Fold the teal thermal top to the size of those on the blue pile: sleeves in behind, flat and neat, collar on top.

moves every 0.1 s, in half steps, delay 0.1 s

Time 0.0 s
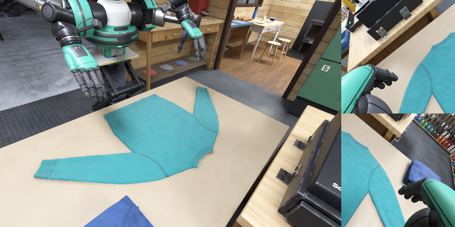C538 R442577374499600500571500430096t515488623i521606624m504606625r487607622l472604602e348511425 L526565445500600501428500570096t515512623i521394624m504394625r487393622l472396602e536548537

hold
B500496500
B500486500
B500473500
B500461500
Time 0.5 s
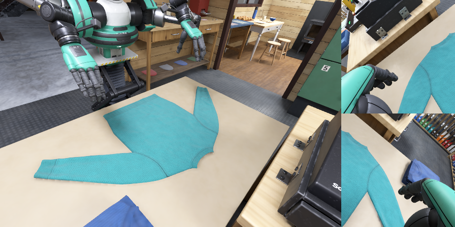C538 R440577372499600499571500430096t515488623i521606624m504606625r487607622l472604602e347511424 L524565444500600500428500570096t515512623i521394624m504394625r487393622l472396602e535548535

B500453500
B500450500
B500452500
B500459500
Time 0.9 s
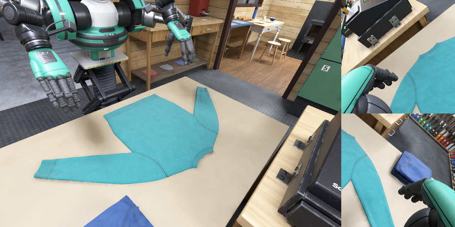C538 R426577357500600500571500430096t515488623i521606624m504606625r487607622l472604602e334511411 L509565428500600501428500570096t515512623i521394624m504394625r487393622l472396602e522548522

R504496505 B500470500
B500483500
hold
hold
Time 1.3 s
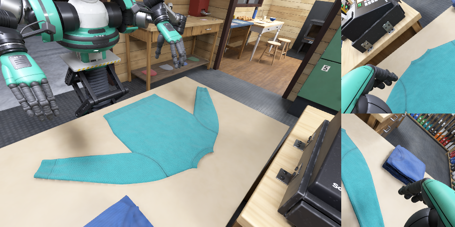C538 R417577349500600500571500430096t515488623i521606624m504606625r487607622l472604602e325512401 L501565420500600501428500570096t515512623i521394624m504394625r487393622l472396602e513548513

hold
hold
hold
hold
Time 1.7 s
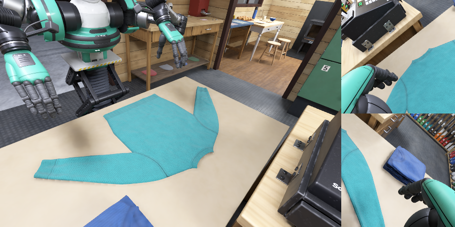C538 R419577350499600499571500430096t515488623i521606624m504606625r487607622l472604602e325511402 L503565422500600500428500570096t515512623i521394624m504394625r487393622l472396602e513548513

hold
hold
hold
hold
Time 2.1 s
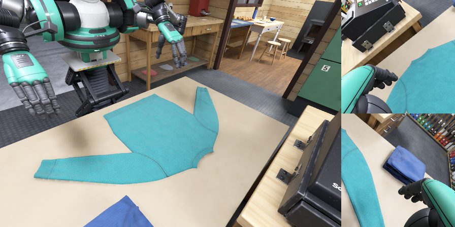C538 R418577350499600499571500430096t515488623i521606624m504606625r487607622l472604602e325511401 L502565421500600501428500570096t515512623i521394624m504394625r487393622l472396602e513548513

hold
R500510500e495530491 L500510500e499526492
R502526499e487568483 L502528499e500560483
R502546499501500502500e488596479 L501548497501500502500e502586476
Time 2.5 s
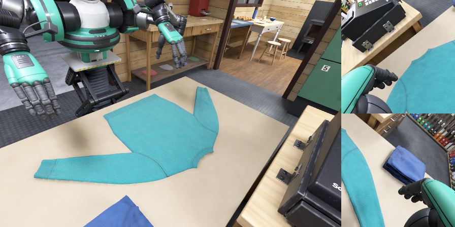C538 R418578350499600499571500430096t515488623i521606624m504606625r487607622l472604602e324513401 L502567421500600500428500570096t515512623i521394624m504394625r487393622l472396602e513549512

R501558497e488606481 L503556497e502594476
R501558497e492602484 L501556497e502592478
R502550499e493594488 L500550500502500499500e502582478
R501544502e496584491 L499546503e502576478
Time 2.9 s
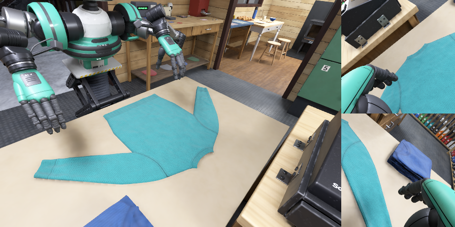C538 R419590349499600500571501429096t515488623i521606624m504606625r487607622l472604602e322534397 L503579421499600501428499570096t515512623i521394624m504394625r487393622l472396602e513568508

R501540502e497572493 L501542502e503572480
R500538500e499556496 L501540502500500500500e503570480
R501536502e500544500 L500536500e502568476
R499532503e500538504 L498530501e502568471
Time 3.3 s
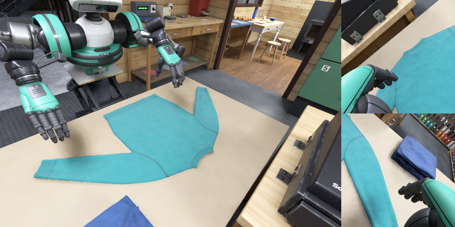C538 R419599349499600500571501429096t515488623i521606624m504606625r487607622l472604602e322549395 L503587421499600501428499569096t515512623i521394624m504394625r487393622l472396602e514583504

R497518503e498532507 L497518503499500498500e503556469
R496504501499500498500e498522505 L497502503
R498494501e497506503
hold
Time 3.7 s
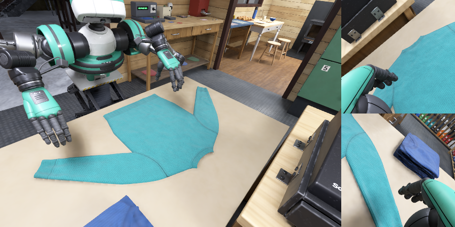C538 R419602350500600500571500429096t515488623i521606624m504606625r487607622l472604602e321555396 L503590421500600501428500569096t515512623i521394624m504394625r487393622l472396602e514594499

hold
hold
R500506496500494500500t500504501i500497501m500496500r500496500l500497502 L513508512500506500500t500497501i500503501m500504500r500504500l500503502e511500528
R497508493500490500500t500509501i500491501m500491500r500491500l500493504 L526514529500510500500t500491501i500509501m500509500r500510500l500507504e517504551
